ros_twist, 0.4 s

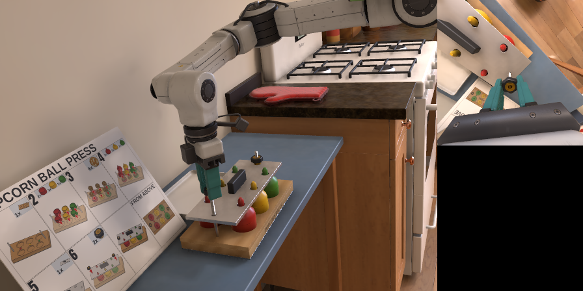R 762 254 150, 0 0 -100, -71 71 0, 30. Base. Camera 388 1077 598, 36 -86 -36, -93 -33 -14

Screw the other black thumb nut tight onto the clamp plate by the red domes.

twist: {linear: {x: 0.000, y: 0.001, z: -0.050}, angular: {x: 0.00, y: 0.00, z: 0.00}}
gripper: {position: 0.000}
cmd_vel: {linear: {x: 0.000, y: 0.000}, angular: {z: 0.000}}
